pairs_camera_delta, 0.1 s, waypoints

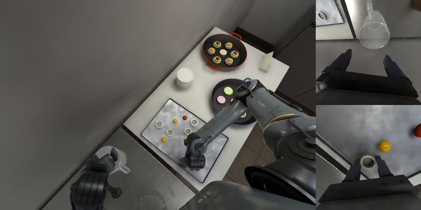R 164 317 813, 0 37 93, 92 -36 14, 47. L -219 216 562, -24 1 97, -82 54 -21, 94. Base. Head -35 69. Camera 1893, 0 -37 -93

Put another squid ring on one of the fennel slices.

R: position x=+0 y=+1 z=+2 rotation rx=+0.2 ry=-0.1 rz=-0.5 grip=-4 | L: position x=+0 y=+1 z=-1 | base forward=+0 left=+0 turn_left=+0.0 | head pan=+0.1 tilt=+0.0
